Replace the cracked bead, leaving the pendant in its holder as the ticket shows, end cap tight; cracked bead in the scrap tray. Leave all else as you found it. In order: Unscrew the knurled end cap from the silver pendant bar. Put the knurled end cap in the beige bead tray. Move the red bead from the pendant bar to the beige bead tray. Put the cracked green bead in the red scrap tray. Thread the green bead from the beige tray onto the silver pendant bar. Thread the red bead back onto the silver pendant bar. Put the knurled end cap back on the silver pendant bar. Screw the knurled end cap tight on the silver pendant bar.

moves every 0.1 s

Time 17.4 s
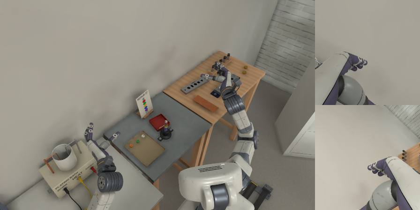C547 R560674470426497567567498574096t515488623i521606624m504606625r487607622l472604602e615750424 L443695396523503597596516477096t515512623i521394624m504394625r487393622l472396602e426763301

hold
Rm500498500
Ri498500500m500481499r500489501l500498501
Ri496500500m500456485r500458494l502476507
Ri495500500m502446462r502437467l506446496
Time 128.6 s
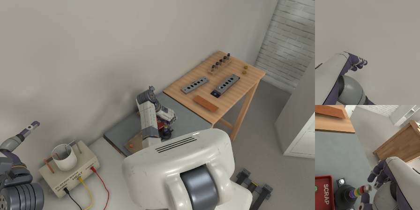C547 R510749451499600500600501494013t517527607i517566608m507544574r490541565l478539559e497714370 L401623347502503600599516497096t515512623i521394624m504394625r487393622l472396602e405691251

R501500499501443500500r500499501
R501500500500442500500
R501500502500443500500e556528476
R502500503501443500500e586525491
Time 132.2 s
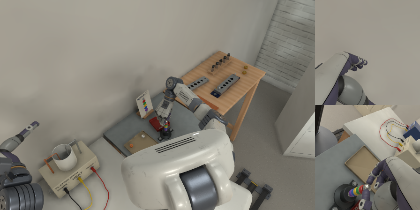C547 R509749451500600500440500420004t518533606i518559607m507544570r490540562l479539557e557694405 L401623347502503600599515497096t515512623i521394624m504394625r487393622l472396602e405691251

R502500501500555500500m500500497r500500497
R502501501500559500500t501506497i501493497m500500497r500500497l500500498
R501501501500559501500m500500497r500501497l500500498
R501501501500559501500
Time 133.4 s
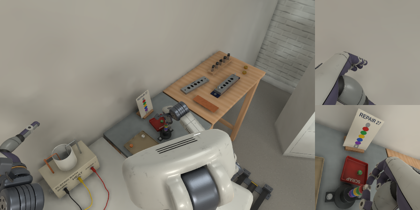C547 R511749452498600500479500598004t518533606i518559608m507545562r490543556l478542551e570720367 L402623347502503600599516497096t515512623i521394624m504394625r487393622l472396602e405691251

R500501498500559499500
R499501498499559499500
R499501498499559499500
R499501499499558499500
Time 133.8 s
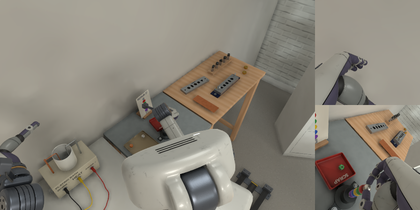C547 R511749451498600501555500584004t518533606i518559608m507545562r490543556l478542551e544728363 L402623347502503600599516497096t515512623i521394624m504394625r487393622l472396602e405691251

R499501498499559499500e437493517
R498501498498559499500
R498501499498558499500
R498500500499559499500e436472524
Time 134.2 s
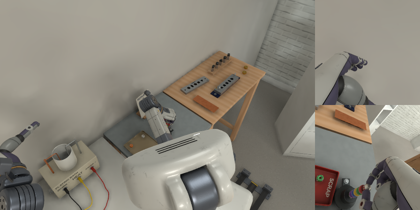C547 R511749451499600501598501520004t518533606i518559608m507545562r490543556l478542551e520724370 L402623347502503600599516497096t515512623i521394624m504394625r487393622l472396602e405691251

R499500500499559500500e428462523
R497501498499555500500e431454523
R496501497498536500500
R496501498
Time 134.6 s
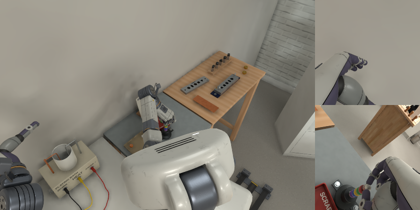C547 R510749450499600501592501461004t518533606i518559608m507545562r490543556l478542551e497709378 L401623347502503600599515497096t515512623i521394624m504394625r487393622l472396602e405691251

hold
hold
hold
R499500501500500500500
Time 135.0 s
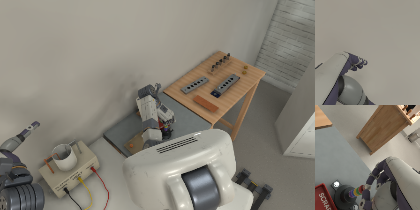C547 R510749450499600500591501459004t518533606i518559608m507545562r490543556l478542551e497709379 L402623347502503600599516497096t515512623i521394624m504394625r487393622l472396602e405691251

Rt501503499i501496499e495498500
R500501500t500500499i500499500
Rt500498501i500502500
Rt500496500i500504499e497498499
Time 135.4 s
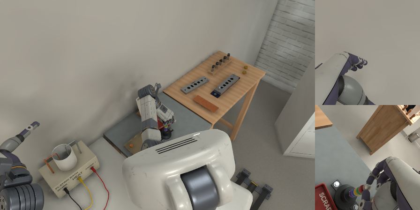C547 R510749450500600500591501459007t518531607i518560608m507545562r490543556l478542551e495708378 L402623347502503600599516497096t515512623i521394624m504394625r487393622l472396602e405691251

Rt500494500i499507500m500499503r500499502l500499501
Ri499506500m500499507r500496504l501497503
Rt499499500i499503500m500498507r500499505l500499504
Rm500500506r500499503l500499503
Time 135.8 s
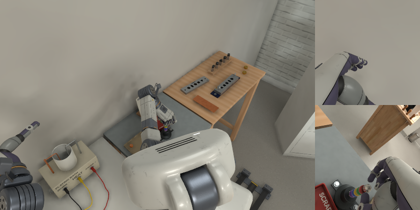C547 R510750450500600500591501459013t517527607i517566608m507543569r490541560l478540554e495708378 L402623347502503600599516497096t515512623i521394624m504394625r487393622l472396602e405691251

Rm500500505r500501504l501499505
Re496498500
R500500501500488500500r500501503l501500504
R501500501500468500500m500500501r500500502l500500502
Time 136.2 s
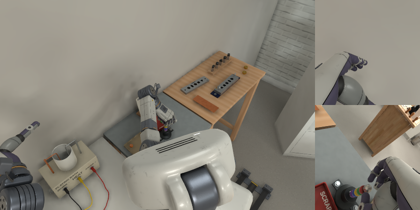C547 R510749451499600500595501468013t517527607i517566608m507543573r490542564l479539559e494708377 L402623347502503600599516497096t515512623i521394624m504394625r487393622l472396602e405691251

R501501500500450500500
R502500499500444500500r500499501e526536458
R501500499501443500500r500499501
R501500500501443500500e540530465
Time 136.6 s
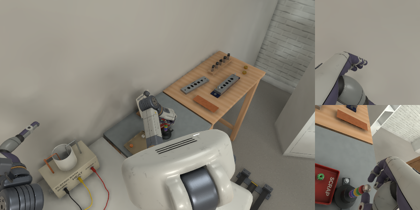C547 R510750451499600500591501541013t517527607i517566608m507543574r490541565l478539559e503721363 L402623347502503600599516497096t515512623i521394624m504394625r487393622l472396602e405691251

R501500502501442500500e557528475
R502500503501443499500e585524491
R502500502501443500500e603515504
R501501501500442500500e596503507
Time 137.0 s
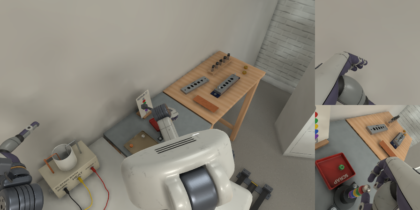C547 R510749451500600501536499593013t517527607i517566608m507543574r490541566l479539559e532730357 L401623347502503600599516497096t515512623i521394624m504394625r487393622l472396602e405691251

R500501500499442501500
R499500501499443501500
R499499502500443501500
R499499503500443501500
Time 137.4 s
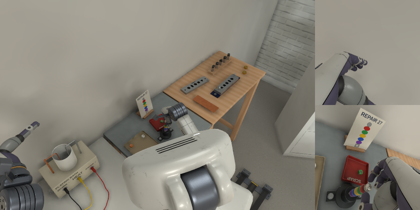C547 R510750451501600500460500591013t517527607i517566608m507543574r490541566l479539559e559726362 L401623347502503600599516497096t515512623i521394624m504394625r487393622l472396602e405691251

R501500503500443501500
R501500502500443501500
R501499502500443501500e522469539
R499499502499443501500
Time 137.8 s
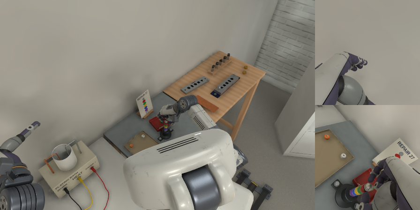C547 R510750451501600501407500537013t517527607i517566608m507543574r490541566l479539559e575714375 L402623347502503600599516497096t515512623i521394624m504394625r487393622l472396602e405691251

R498499502499443501500
R499499502499443501500
R500498502500442501500
R501498501500443500500
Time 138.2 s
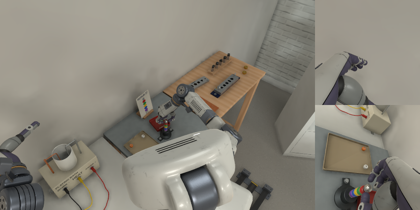C547 R509750451500600500408500461013t517527607i517566608m507543574r490541566l479539559e571703392 L402623347502503600599516497096t515512623i521394624m504394625r487393622l472396602e405691251

R500498500500443500500
R500499499500443500500
R500499500500455500500
R501499500500476500500
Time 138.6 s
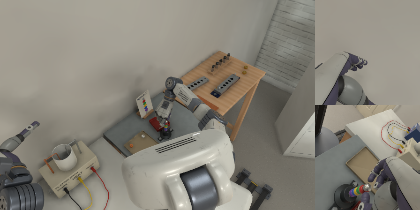C547 R509750451499600500453500412013t517527607i517566608m507543574r490541566l479539559e556694405 L401623347502503600599515497096t515512623i521394624m504394625r487393622l472396602e405691251

R501499500500492500500
hold
hold
Rt501505499i501495500
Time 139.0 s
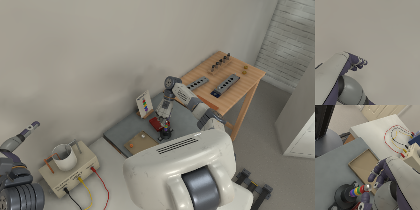C547 R509749451499600500456500410012t517528607i517566608m507543574r490541566l479539559e555693406 L402623347502503600599516497096t515512623i521394624m504394625r487393622l472396602e405691251

hold
Rt500504500i500495500
Ri500495500
Rt500501500i501495500
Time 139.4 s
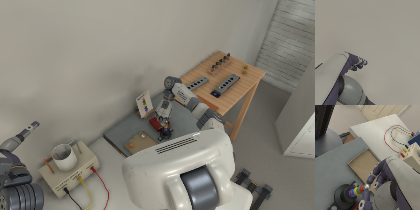C547 R509749451499600500456500410005t517532607i518560608m507543574r490541566l479539559e555693406 L402623347502503600599516497096t515512623i521394624m504394625r487393622l472396602e405691251

Rt500498499i500499499
Rt501502498i501498498m500500498r500500498l500500498
Rt501505497i501496497m500500497r500500497l501500497
R500500500500504500500t501506498m500500497r500500497
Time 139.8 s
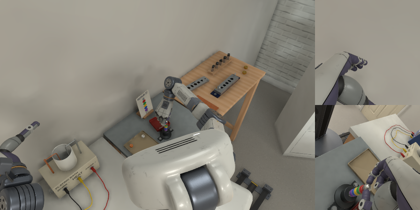C547 R509749451499600500455500411004t518533605i519559607m507543571r490540563l479539557e555694405 L401623347502503600599516497096t515512623i521394624m504394625r487393622l472396602e405691251

R500500500500522500500t500506498i501493498m500500497r500500497l501501497
R500501501500543500500m500500497r500500497e530516479
R501501501500555500500m500500497r500500497l500501498
R502501501499559500500i501493497m500500497r500500497l500500498
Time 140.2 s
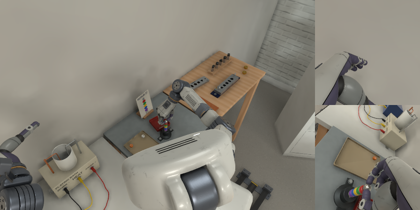C547 R509749451500600500414500449003t517533606i519559608m507543568r490540560l479540554e564698399 L402623347502503600599516497096t515512623i521394624m504394625r487393622l472396602e405691251

R502501501500559500500t501506497m500500497l500500498
R502501501500558500500m500500497r500501497l500501498e527526456
R501501501500556500500
R501501501500555501500m500501498l500501499
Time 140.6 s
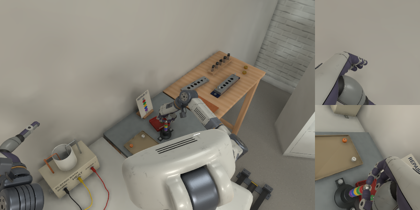C547 R509749452500600499403500523003t517533606i519559608m507543564r490541557l478541552e576708383 L402623347502503600599516497096t515512623i521394624m504394625r487393622l472396602e405691251

R502501500501554500500r499501499l500501499e501525461
R502501500501553500500
R501501499500554500500
R500501500500556500500e463531470
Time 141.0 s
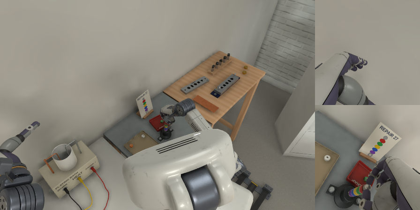C547 R510749452499600500443500582004t517533606i519559608m507544563r490542556l478542551e573718369 L402623347502503600599516497096t515512623i521394624m504394625r487393622l472396602e405691251

R500501499500557500500
R500501499500558499500
R500501499499559499500
R499501498499559499500
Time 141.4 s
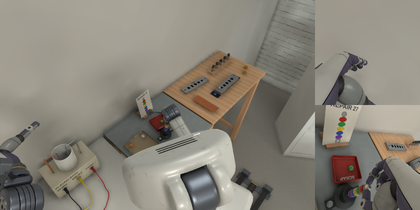C547 R511749451499600500508500600004t517533606i519559608m507544563r490542556l478542551e552728361 L402623347502503600599516497096t515512623i521394624m504394625r487393622l472396602e405691251

R498501498499559499500
R498501498499559499500
R498501498499559499500e439490518
R498501498499558499500
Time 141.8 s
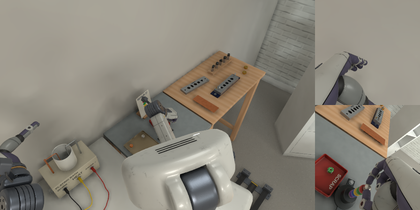C547 R511749451498600501577501564004t517533606i519559608m507544563r490542556l478542551e527728363 L401623347502503600599516497096t515512623i521394624m504394625r487393622l472396602e405691251

R498501499499559499500
R498501500498559499500
R498500500499559500500e443462531
R498500500499554500500e443456528
